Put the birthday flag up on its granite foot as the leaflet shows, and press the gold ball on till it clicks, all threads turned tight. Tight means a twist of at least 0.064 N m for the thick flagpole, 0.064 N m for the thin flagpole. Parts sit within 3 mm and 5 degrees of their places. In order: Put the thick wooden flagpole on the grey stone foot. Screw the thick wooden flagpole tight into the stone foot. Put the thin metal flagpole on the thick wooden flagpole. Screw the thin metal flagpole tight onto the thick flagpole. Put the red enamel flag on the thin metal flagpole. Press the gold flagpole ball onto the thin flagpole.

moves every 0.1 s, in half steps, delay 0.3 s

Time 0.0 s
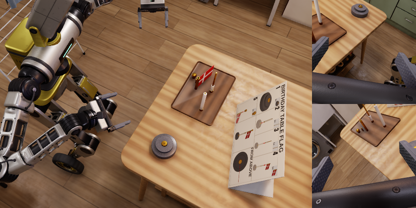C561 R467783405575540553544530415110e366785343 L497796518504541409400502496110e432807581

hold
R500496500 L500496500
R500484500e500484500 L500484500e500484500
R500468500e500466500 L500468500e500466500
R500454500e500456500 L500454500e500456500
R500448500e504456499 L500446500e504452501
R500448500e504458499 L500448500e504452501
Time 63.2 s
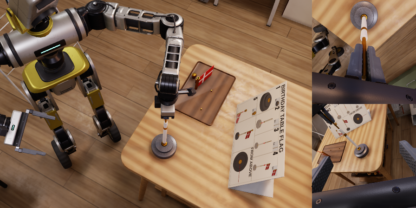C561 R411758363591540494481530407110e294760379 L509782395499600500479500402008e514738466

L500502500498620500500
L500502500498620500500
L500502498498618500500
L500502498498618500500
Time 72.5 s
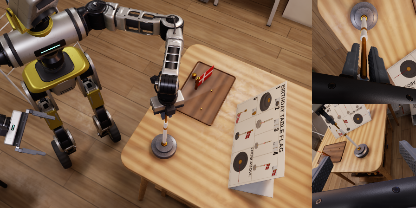C561 R411758363591540494481530407110e294760379 L509782395500600500587501549017e514739466

L500500500500380500500
L502500500501380502500e500490502
L500500500501380502500
L500498500500378500500
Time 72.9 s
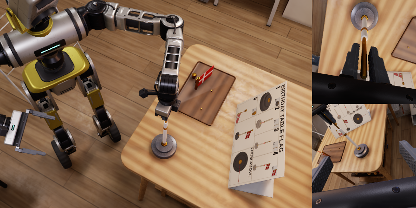C561 R411758363591540494481530407110e294760379 L509782395500600499518501598017e514740466

L500500500500378500500
L500500500500380500500
L500500500500380500500
L500500500500380500500
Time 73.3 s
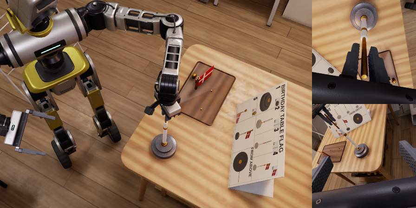C561 R411758363591540494481530407110e294760379 L509782395500600499435500576017e514739466

L500500500501380502500
L500500500501378502500
L500500500500378500500
L500500500500380500500
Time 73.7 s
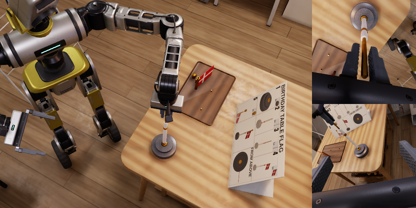C561 R411758363591540494481530407110e294760379 L509782395499600499400499498017e514739466

L500500500500380500500e500494500
L500500500502380500500
L500500500502380500500
L500502500500380500500
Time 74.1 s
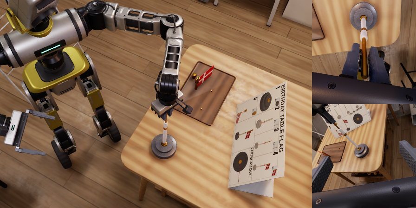C561 R411758363591540494481530407110e294760379 L509782395500600499439499421017e514739466

L500500500500378500500
L500500500500378502500
L500500500500380502500
L500500500502380500500e500492502
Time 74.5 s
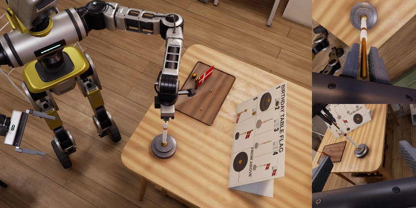C561 R411758363591540494481530407110e294760379 L509782395500600499522499403017e514738466

L500500500502382500484
L500500500500418500500
L500500500500466500500
hold
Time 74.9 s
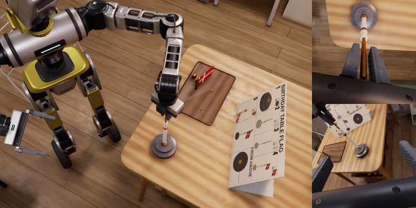C561 R411758363591540494481530407110e294760379 L509782395500600500589500455007e514738466

L500500498500504500500
L500500500500540500500
L500500500500586500500
L500500500498614500500
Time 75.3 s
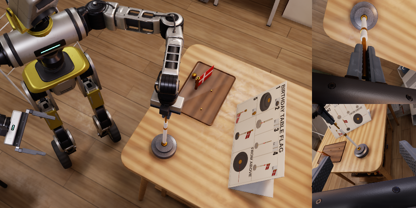C561 R411758363591540494481530407110e294760379 L509782395500600500595500468007e514738466

L500500500498620500500
L500500500500620500500
L500500498500620500500
L500500500498622500500
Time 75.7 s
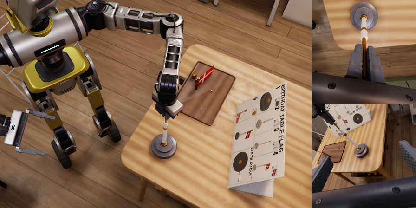C561 R411758363591540494481530407110e294760379 L509782395500600500549500413007e514738466

L500500500498622500500e501498504
L500500500498620500500
L500500500498620500500
L500500500498622500500
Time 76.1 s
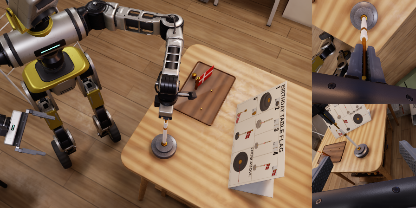C561 R411758363591540494481530407110e294760379 L509782395499600500463500407007e514739466

L500500500498622500500
L500500500498620500500
L500500500498620500500
L500500498498620500500e500498500
